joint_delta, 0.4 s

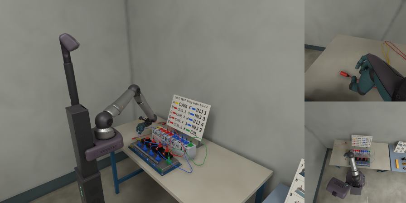R joints -19 70 -7 78 -115 -60 79, 474 268 50, -47 10 -88, 21 98 0, 13, tips 17 27 106, 18 67 108, 6 43 74, -10 40 66, -21 39 60. Torso joints 805. Base. Camera -355 -1091 903, 57 76 -32, 79 -61 -4

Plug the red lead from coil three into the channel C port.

R496518503489503500504501t500500499i500499499m500500500r500500499l501500500
